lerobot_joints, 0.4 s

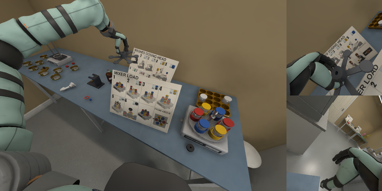R joints 152 82 -140 107 -127 152 -79, 352 -398 374, 0 0 -100, -70 -71 0, 58, tips 13 4 105, 17 74 106, 4 75 106. L joints 102 71 -77 84 118 -76 39, 592 247 373, 0 0 -100, -94 34 0, 28, tips 13 -18 104, 18 -59 106, 3 -57 105. Torso joints 279. Base. Head 13 42. Camera 121 19 587, 66 17 -73, 23 -97 -2
{"right_j1.pos": 152.0, "right_j2.pos": 81.9, "right_j3.pos": -140.5, "right_j4.pos": 106.8, "right_j5.pos": -126.7, "right_j6.pos": 152.0, "right_j7.pos": -78.6, "right_grip.pos": 72, "right_thumb_x.pos": 13.2, "right_thumb_y.pos": 4.2, "right_thumb_z.pos": 104.7, "right_index_x.pos": 17.3, "right_index_y.pos": 74.5, "right_index_z.pos": 105.7, "right_middle_x.pos": 3.6, "right_middle_y.pos": 74.6, "right_middle_z.pos": 105.6, "left_j1.pos": 102.4, "left_j2.pos": 71.4, "left_j3.pos": -76.7, "left_j4.pos": 84.5, "left_j5.pos": 117.5, "left_j6.pos": -76.1, "left_j7.pos": 39.3, "left_grip.pos": 34, "left_thumb_x.pos": 12.6, "left_thumb_y.pos": -17.7, "left_thumb_z.pos": 104.5, "left_index_x.pos": 17.8, "left_index_y.pos": -59.0, "left_index_z.pos": 105.5, "left_middle_x.pos": 3.1, "left_middle_y.pos": -57.0, "left_middle_z.pos": 104.9, "t1.pos": 278.6, "forward.pos": 0.0, "left.pos": 0.0, "turn_left.pos": 0.0, "pan.pos": 13.5, "tilt.pos": 41.7}

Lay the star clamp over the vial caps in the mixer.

{"right_j1.pos": 152.1, "right_j2.pos": 82.0, "right_j3.pos": -140.5, "right_j4.pos": 106.9, "right_j5.pos": -126.7, "right_j6.pos": 152.0, "right_j7.pos": -78.6, "right_grip.pos": 72, "right_thumb_x.pos": 13.2, "right_thumb_y.pos": 4.0, "right_thumb_z.pos": 104.7, "right_index_x.pos": 17.3, "right_index_y.pos": 74.4, "right_index_z.pos": 105.7, "right_middle_x.pos": 3.6, "right_middle_y.pos": 74.8, "right_middle_z.pos": 105.6, "left_j1.pos": 104.9, "left_j2.pos": 62.6, "left_j3.pos": -78.7, "left_j4.pos": 89.1, "left_j5.pos": 112.8, "left_j6.pos": -72.7, "left_j7.pos": 47.3, "left_grip.pos": 16, "left_thumb_x.pos": 14.6, "left_thumb_y.pos": -38.3, "left_thumb_z.pos": 99.3, "left_index_x.pos": 17.7, "left_index_y.pos": -44.1, "left_index_z.pos": 101.5, "left_middle_x.pos": 3.4, "left_middle_y.pos": -51.2, "left_middle_z.pos": 103.1, "t1.pos": 278.6, "forward.pos": 0.0, "left.pos": 0.0, "turn_left.pos": 0.0, "pan.pos": 13.5, "tilt.pos": 41.7}
